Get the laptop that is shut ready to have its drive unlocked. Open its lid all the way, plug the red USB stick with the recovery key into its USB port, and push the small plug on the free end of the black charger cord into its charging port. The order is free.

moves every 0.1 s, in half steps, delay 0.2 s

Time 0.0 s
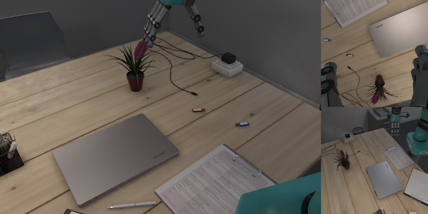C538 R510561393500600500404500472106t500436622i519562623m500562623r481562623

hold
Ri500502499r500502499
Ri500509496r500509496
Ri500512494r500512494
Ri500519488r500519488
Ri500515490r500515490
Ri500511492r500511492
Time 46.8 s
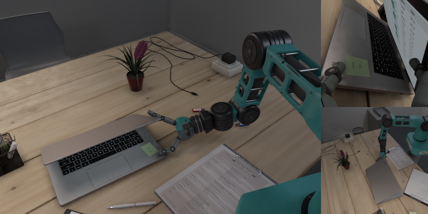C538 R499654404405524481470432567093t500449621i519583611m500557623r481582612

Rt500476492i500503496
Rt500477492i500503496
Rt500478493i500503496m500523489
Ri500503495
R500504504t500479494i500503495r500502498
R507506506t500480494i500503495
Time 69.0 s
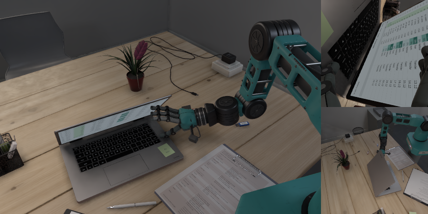C538 R502649412404526496475405481106t500440622i519569620m500568620r481571618

Rt500474485r500499501
Rr500499501
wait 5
Rr500501500
hold
hold
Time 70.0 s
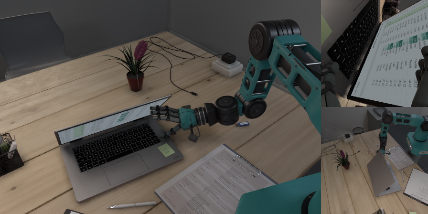C538 R502649412404527496475405482106t500440621i519569620m500568620r481568620

Rr500502499
hold
hold
hold
hold
hold
Rr500503498
hold
hold
hold
R497514499
hold
Rr500504498
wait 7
Rr500505498
Rt500477488i500497502m500497502r500502500
R496512500491504499500t500474485i500501500m500501500r500505498
R493510503488506496500t500471481i500504497m500505497r500509494
R490510506485506495500t500467476i500508494m500509494r500514490
R488508509483508494500t500463471i500511492m500511492r500518486
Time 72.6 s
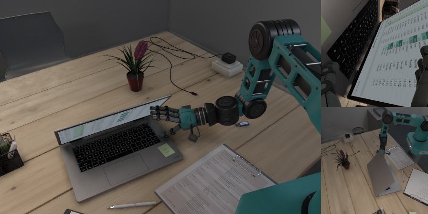C538 R501648412404527497474405484106t500440621i519569620m500569620r481569620

R488508509481508495500t500461466i500512491m500512491r500523482
R489508511481508495500t500459461i500513491m500512491r500525480
R491510510483508494500t500459455i500513490m500513490r500530471
R493510509485508495500t500460452m500509493r500530466
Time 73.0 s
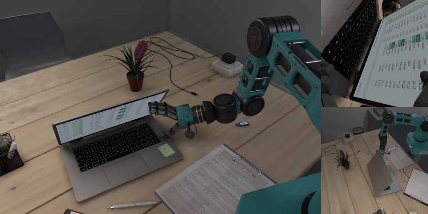C538 R499647414405530499470405495106t500432615i519585609m500583610r481578614

R493512509485508495500t500462453i500506494m500507493r500525466
R494514511485506495500t500465458m500504496r500518470
R494514511485506495500t500466460r500513475
R492512514484508498500t500466461r500512477
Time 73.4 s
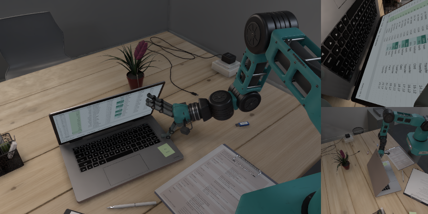C538 R497647415406533500467406501106t500426605i519592602m500590605r481595599

R490512513482508498500t500466461
R486510514484506498500t500466462
R484510513484506498500t500466462r500511479
R482510514484506498500t500466463r500511480
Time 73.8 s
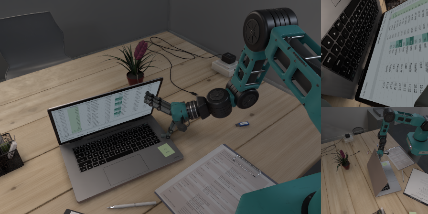C538 R496647417407537502464407509106t500426604i519593601m500593601r481595598

R483508511484506498500t500466463
R485508510487504499500t500467463r500511481
Rt500468463r500511482
Rt500468463
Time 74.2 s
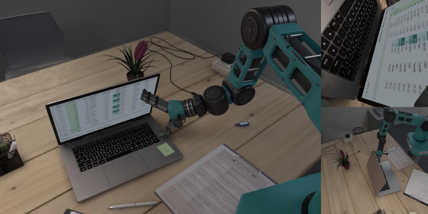C538 R494647418408538503462409515106t500424605i519593601m500593601r481595598

Rt500468463r500510483
Rt500468463r500510484
Rt500468463
Rt500468464r500509485
Rt500468464
Rt500469464r500509486
Rt500469464
Rt500469464r500509487
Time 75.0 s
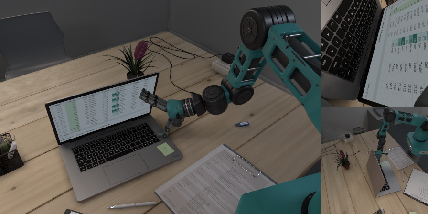C538 R493647419408538503463409516106t500424605i519593601m500593601r481595599

Rt500469465r500508488
Rt500469465
R494512502t500469465r500508488
Rt500470465
Rt500470465r500508489
Rt500470465r500507489
Rt500470466r500507490
Rt500470466
Rt500470466
Rt500470466r500507491
Rt500470466
Rt500470466r500506491
Rt500470467r500506492
Rt500470467
Rt500471467r500505493
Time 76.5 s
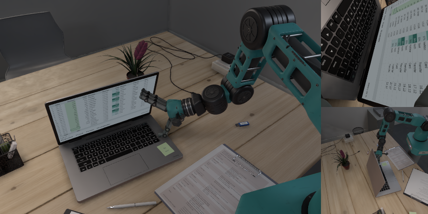C538 R493647419408538503463409516106t500423605i519593601m500593601r481594600

Rt500471467
Rt500471467
Rt500471467r500505493
Rt500471467
Rt500471468r500505494
Rt500471468
Rt500471468
Rt500471468r500504495
Rt500471468
Rt500471468
Rt500472468
Rt500472468r500503495
Rt500472469
Rt500472469r500503496
Rt500472469
Rt500472469r500502497
R497510499499498503500t500472469
R500504496505496507500t500472469
R503498492513496510500t500473470r500501498
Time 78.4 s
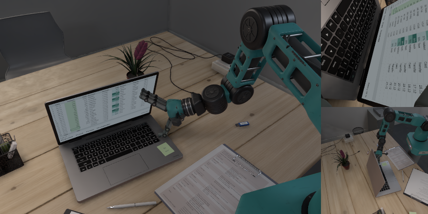C538 R493647419408538503463409516106t500423605i519593601m500593601r481594600

R505492492515496511500t500473470r500501500
R505486496513496510500t500474470r500501500
R503482497509496507500t500476470
R502482499511496506500t500483486r500502498
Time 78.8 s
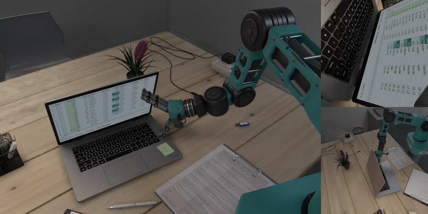C538 R494644418405532503469405506106t500418605i519593601m500593601r481592603

R499484503516494509500t500487492
R495488510520492512500t500490493
R491494516522490513500
R489500521524488512500
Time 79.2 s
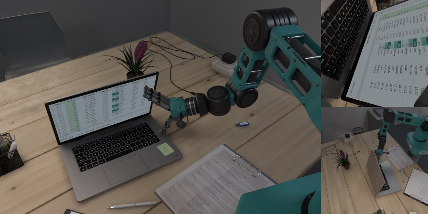C538 R494641418403525502475403494106t500408600i519593601m500593601r481593601

R489502521524486512500
R489502521523488510500
R488504520521490509500
R492504514514492508500
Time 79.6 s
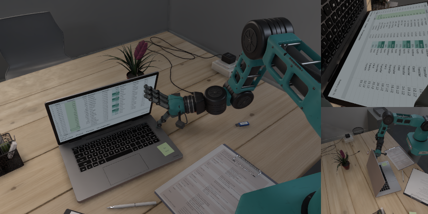C538 R491641423401517496485404475106t500407599i519593601m500593601r481593601

hold
hold
hold
R496500501496502501500
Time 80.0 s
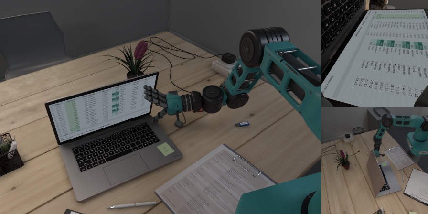C538 R490641425401514494489406468106t500407599i519593601m500593601r481593601

R493504503494502500500
R494512502495504498500
R497520503495504498500
R497528503495504498500
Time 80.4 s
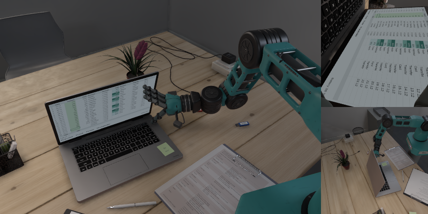C538 R490642425401514496488405472106t500409601i519593601m500593601r481593601

R495534504493504498500t500496496
R490532506489508500500t500493493
R486530508485512499500t500490489
R484526508480516499500t500486484
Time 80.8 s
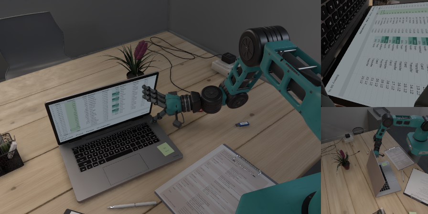C538 R489643427402519501482405476106t500418610i519593601m500593601r481594601

R484524515476520499500t500483481
R483524517473524496500t500481478
R484526519472526494500t500480476r500499502
R484526519471524492500t500479473
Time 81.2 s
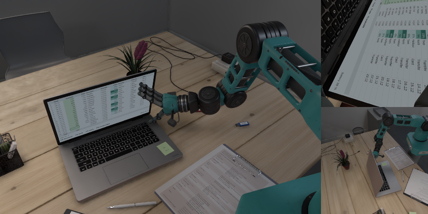C538 R488644430403523512475404486106t500418609i519593601m500593601r481595599

R486530520470522490500t500479473r500498503
R488530520472522489500t500478473
R489530517474520489500t500477473
R494528511478512493500t500477473r500497504
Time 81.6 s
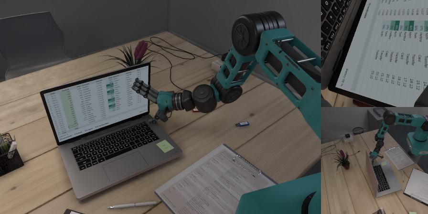C538 R485645434409534525466406504106t500420606i519593601m500593601r481595598

Rt500477474r500496505
Rt500477474
R498526501t500477474r500495506
Rt500477474
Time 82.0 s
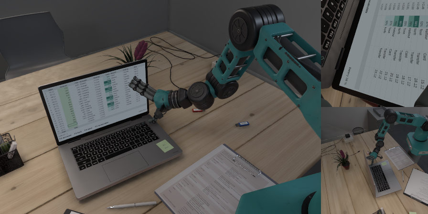C538 R485645435411537526464407509106t500420606i519593601m500593601r481594600

Rt500477474
Rt500477474r500494507
Rt500477474
Rt500477474
Rt500477474r500493507
Rt500477475r500493508
Rt500477475
Rt500477475r500493507
Rt500477475
Rt500477475
Rt500477475
hold
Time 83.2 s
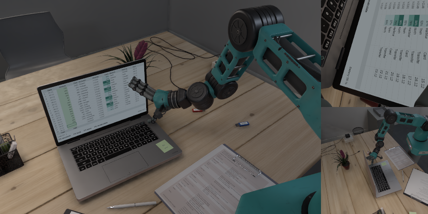C538 R484645435410536526465407509106t500420606i519593601m500593601r481593601

Rt500477475
hold
Rt500477474
Rt500477474r500495505
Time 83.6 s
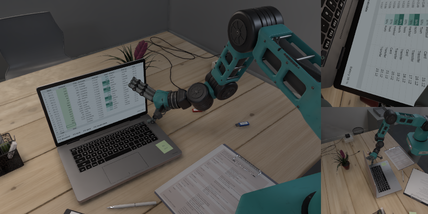C538 R484645435410535526466407509106t500420606i519593601m500593601r481593602

Rt500477474
hold
Rt500477475
Rr500496504
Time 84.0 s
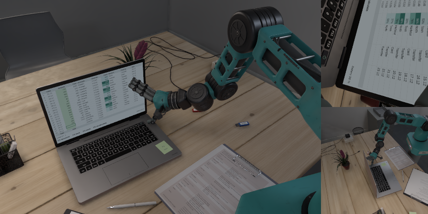C538 R484646435410536526466407509106t500421606i519593601m500593601r481592602

Rt500476475
hold
Rt500477475r500497503
Rt500477475
hold
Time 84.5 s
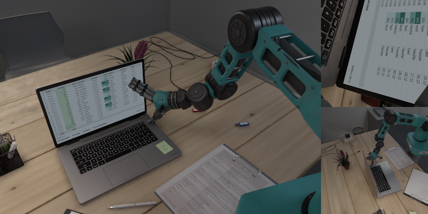C538 R484646435410536526465407510106t500420606i519593601m500593601r481592602

Rt500477474r500498502
Rt500477474
Rt500477475r500499502
hold
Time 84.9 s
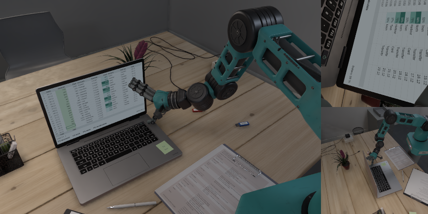C538 R484646435410536526465407510106t500420606i519593601m500593601r481592602

Rt500477475
Rt500477475r500498502
Rt500477475
Rt500477475
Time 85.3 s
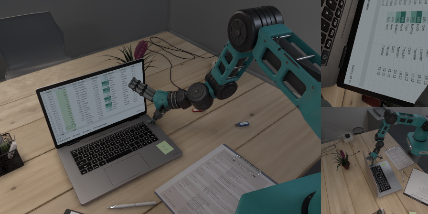C538 R484646435411537526465407510106t500420606i519593601m500593601r481593602

Rt500477475r500499501
Rt500477475
Rt500477475
Rt500477475
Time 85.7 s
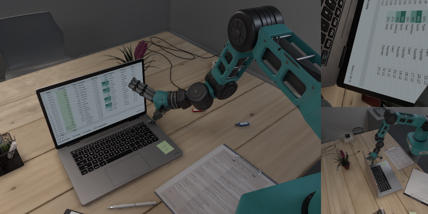C538 R484646435411537526465407510106t500420606i519593601m500593601r481593602

Rt500477475
Rt500477475r500499500
Rt500477475
Rt500477475r500500499
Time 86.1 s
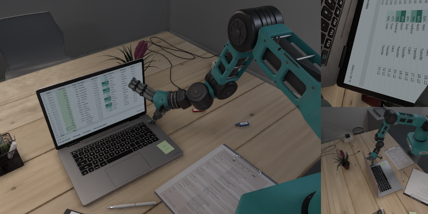C538 R484646435411537526465407510106t500420606i519593601m500593601r481593602

Rt500477475
Rt500477475
Rt500477475
Rt500477475
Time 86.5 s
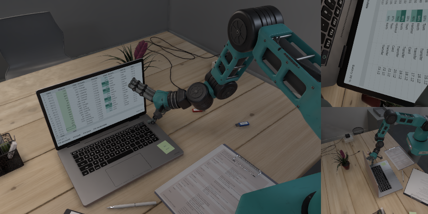C538 R484646435411537526465407510106t500420606i519593601m500593601r481593602

Rt500477475r500501499
Rt500477475
Rt500477475
Rt500477475r500500499
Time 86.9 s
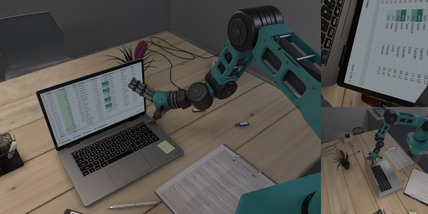C538 R484646435411537526464407510106t500420606i519593601m500593601r481593601

Rt500477475r500500499
Rt500477476
hold
hold
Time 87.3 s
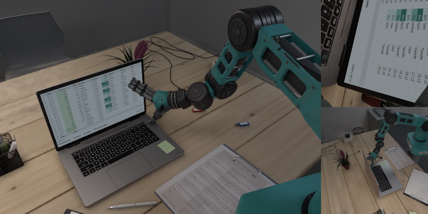C538 R484646435411537526464407510106t500420606i519593601m500593601r481593602

Rt500478475r500501498
Rt500478475r500501498
Rt500477475r500501498
Rr500501498
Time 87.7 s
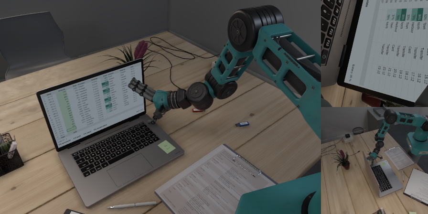C538 R484646435411537526464407510106t500420606i519593601m500593601r481593601

Rt500477475r500501498
Rt500477475r500501497
Rt500477475r500502497
Rt500478475r500502496
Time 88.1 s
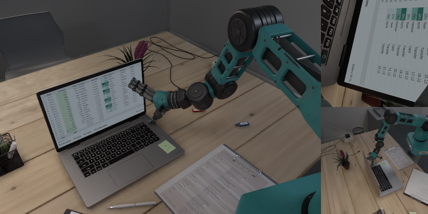C538 R484646435411537526464407510106t500420606i519593601m500593601r481593601

Rt500478476r500502496
Rr500502496
Rt500477476r500502496
Rr500503495
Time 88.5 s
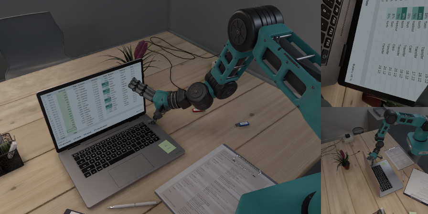C538 R484646435411537526464407510106t500421606i519593601m500593601r481594600

Rt500477476r500503495
Rr500503495
R501520502494502500500t500477475r500503495
R497524508486504492500t500477475r500503495
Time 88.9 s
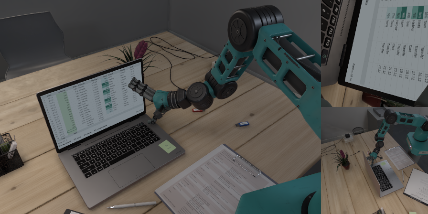C538 R484646435411538526464407511106t500421606i519593601m500593601r481594600

R492526512479504485500t500477475r500503495
R490528513476504483500t500477475r500502496
R492532512478504481500t500477475r500502496
R491536510477502479500t500477475r500502496
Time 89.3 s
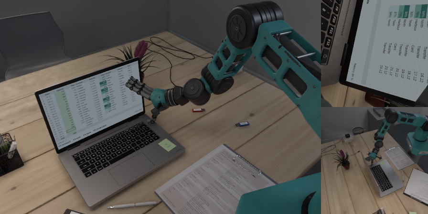C538 R482646437414546524457411518106t500421606i519593601m500593601r481595598

R492540507476502477500t500477475r500501497
R492542507475502475500t500477475r500501497
R493542505477500475500t500477475r500501497
R495544504478500476500t500477475r500501497
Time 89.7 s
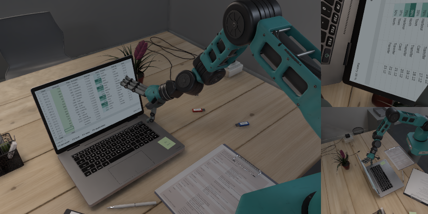C538 R479648440423561518445421528106t500421606i519593601m500593601r481596598

R495544504476500477500t500477476r500501497
R495546504475500480500r500501497
R497546503474498482500t500477476r500501497
R499548503475498484500r500501497
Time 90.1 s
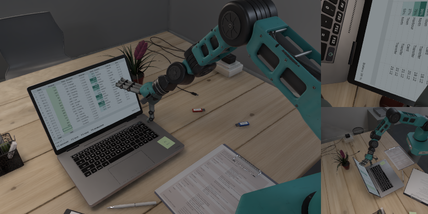C538 R478651441431571510436433537106t500420606i519593601m500593601r481596598

R501550502475500486500t500478476r500501497
R500550500475500486500t500478476r500501497
R502550499478500487500r500501498
R503548497479500491500t500478476r500501498
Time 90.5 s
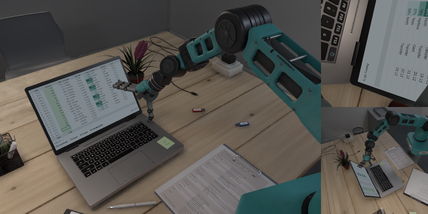C538 R477653443436577501431442543106t500420606i519593601m500593601r481596598

R505548496482500492500
R506546493484500493500t500479476
R506544493
Rt500479477r500501498
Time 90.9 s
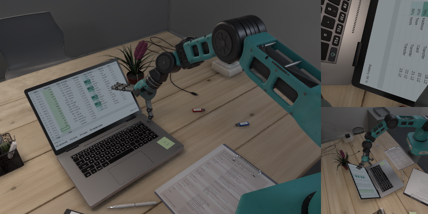C538 R476654443441580494427450547106t500419606i519593601m500593601r481596598

Rr500501498
Rr500501498
Rt500480477r500500498
Rr500500498
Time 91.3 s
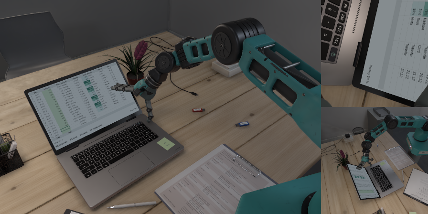C538 R476655443441580493427450547106t500418606i519593601m500593601r481596598

Rt500480477r500500498
R507530491498502501500t500480477r500500498
R508522488501502504500t500480477r500500498
R506512489505502507500r500500498
R506502489509502507500t500481478r500501498
